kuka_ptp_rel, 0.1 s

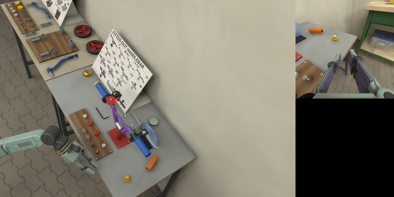R joints -89 56 79 131 86 66 26, 658 -28 62, 43 -74 -52, -87 -50 0, 23. Torso joints 600. Base. Camera 453 -502 1263, 44 45 -78, 82 -56 14

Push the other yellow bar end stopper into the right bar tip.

PTP_REL {A1 4.65, A2 4.23, A3 -1.16, A4 -1.09, A5 1.66, A6 0.83, A7 -4.75}
GRIP(50.4)
